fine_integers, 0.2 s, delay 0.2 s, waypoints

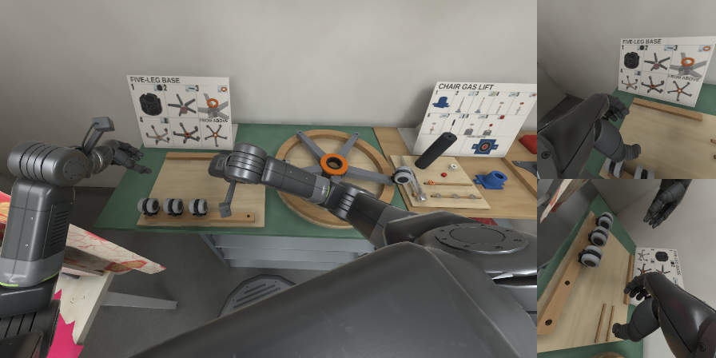R 428 -38 174, 31 -29 -91, 67 75 -2, 60, tips 15 9 124, 21 84 126, 4 84 125, -13 85 121, -28 87 109. L 529 196 228, 16 -43 -89, -94 -34 -1, 60, tips 15 -9 124, 21 -85 126, 4 -84 125, -12 -85 122, -28 -87 109. Base. Head -20 54. Camera 65 -24 648, 55 -20 -81, -34 -94 0
42832,-3792,17363,9685,25527,-2359,5976,1466,930,12414,2081,8419,12553,406,8393,12502,-1282,8531,12136,-2779,8671,10929,52880,19650,22760,23099,-16204,5599,6008,1514,-938,12434,2112,-8464,12563,393,-8428,12549,-1234,-8475,12175,-2797,-8682,10946,0,0,0,-3498,9383

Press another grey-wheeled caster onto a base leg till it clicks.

42601,6287,14737,6174,26470,-1469,6000,1479,900,12416,2078,8437,12553,409,8384,12500,-1285,8563,12135,-2794,8722,10932,52868,19595,22779,23087,-16199,5606,6018,1556,-963,12437,2073,-8531,12558,396,-8445,12552,-1231,-8493,12176,-2794,-8679,10948,-8,11,4,-3373,9383
